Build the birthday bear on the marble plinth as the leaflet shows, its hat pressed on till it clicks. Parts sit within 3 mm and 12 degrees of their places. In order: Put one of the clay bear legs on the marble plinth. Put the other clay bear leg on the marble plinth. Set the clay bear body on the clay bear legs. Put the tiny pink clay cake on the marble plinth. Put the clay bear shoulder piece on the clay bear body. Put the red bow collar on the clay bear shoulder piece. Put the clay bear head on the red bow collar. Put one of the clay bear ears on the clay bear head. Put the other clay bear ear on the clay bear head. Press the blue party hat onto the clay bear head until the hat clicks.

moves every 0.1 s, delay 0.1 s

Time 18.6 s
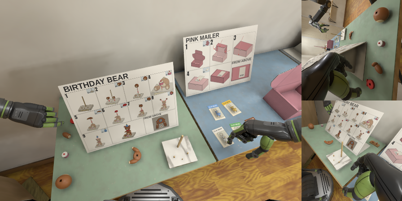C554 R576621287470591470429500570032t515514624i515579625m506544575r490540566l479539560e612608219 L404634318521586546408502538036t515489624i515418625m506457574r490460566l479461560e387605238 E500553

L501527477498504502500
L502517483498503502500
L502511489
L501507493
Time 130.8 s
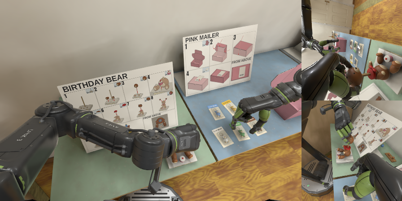C554 R583617303491591459403501525028t515517625i515577625m507543574r490541566l479539559e632572249 L529622299506576564400501509031t516484624i515421625m506455563r490457556l478458551e432595299 E500553

L499512499
L499516499
L499516499
L499514499
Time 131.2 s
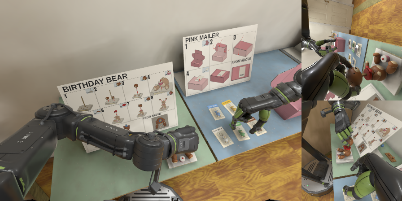C554 R583617303491591459403501525028t515517625i515577625m507543574r490541566l479539559e632572249 L529628299506576564400501509031t516484624i515421625m506455563r490457556l478458551e431598296 E500553

L499510499
hold
L499501499
hold
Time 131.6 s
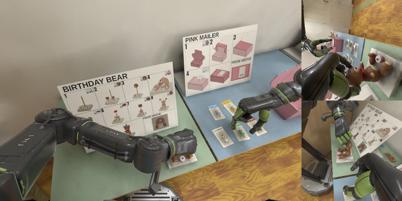C554 R583617303491591459403501525028t515517625i515577625m507543574r490541566l479539559e632572249 L529631299506576564400501509031t516483624i515421625m506455563r490457556l478458551e430599295 E500553

hold
Lt501489499i501511499
Lt500496500i500504500
Lt500501500i500499500
Lt500503500i500497500
Lt500505500i500495500
Lt500508500i500493500m500501505r500500503l500501504
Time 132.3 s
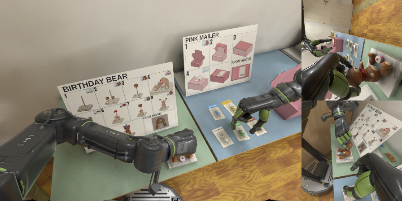C554 R583617303491591459403501525028t515517625i515577625m507543574r490541566l479539559e632572249 L529632299506576564400501509036t515487624i515418626m506455563r490457556l478458551e430599295 E500553

Lt500506500i500496500m500502507r500501504l500501503
Lt500503500i500499500m500502507r500502507l501502505
L499498498m500500506r500501504l500500503
L498492493m500500505r500499503l500499503
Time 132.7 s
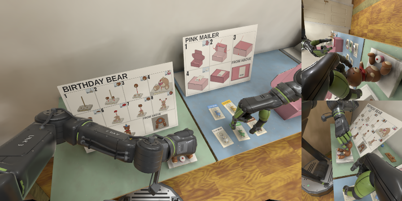C554 R583617303491591459403501525028t515517625i515577625m507543574r490541566l479539559e632572249 L529632299506576564400501509042t515492624i515414626m506457570r490459562l478460555e430599295 E500553

L497484487499500500500r500500502l500500502
L490478483495498500500r500500502
L480475483488496500500t500495500i500505500r500501503l501502503e492489506
L463480490477494499500t500499500i500501500r500501502l501501502
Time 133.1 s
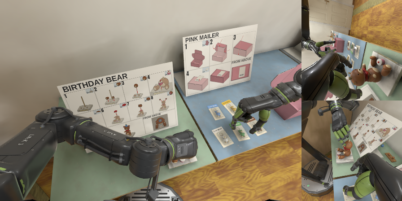C554 R583617303491591459403501525028t515517625i515577625m507543574r490541566l479539559e631572249 L525624293505582558400502506041t515491624i515415626m506457574r490459565l478461558e429597296 E500553

L448486497468492499500t500494500i500506500m500500499r500501500l501500500
L440496502466491498500t500496500m499500500r500501500l501500500
L439505505469492497500
L440513508471492496500t500497500i500504500m500500501r500500501l500500501
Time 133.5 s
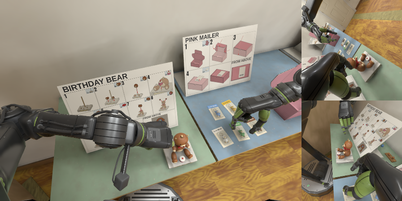C554 R583617303491591459403501525028t515517625i515577625m507543574r490541566l479539559e632572249 L502623291503599516400504493033t515486624i515421626m506457574r490460566l479461559e401588287 E500553

L442516510473492496500t500499500i500502500
L445518511476493496500t500494499i500508499m501500499r500499499l500500499
L449519512479493496500t500498500i500503500m500499500r500500499l500500499
L460516509484494496500i500499500r499500500l500500501
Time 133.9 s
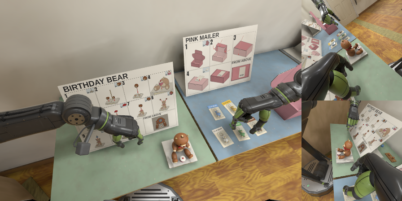C554 R583617303491591459403501525028t515517625i515577625m507543574r490541566l479539559e632572249 L479631295510598481402506480026t515482624i515427625m506457574r490460565l479461559e382579270 E500553

L471511506489496497500m500500501r500500501l500500501
L482506503493498498500
L489504501496499499500
L495502500498500500500
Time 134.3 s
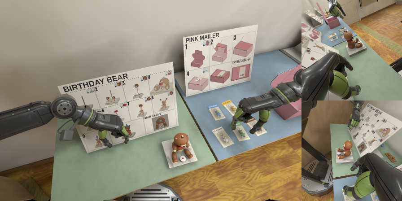C554 R583617303491591459403501525028t515517625i515577625m507543574r490541566l479539559e632572249 L470634296514594470403507475028t515483624i515423625m506456575r490460566l479461560e379578264 E500553

L498500499
L499499499500500500500
hold
B500499501
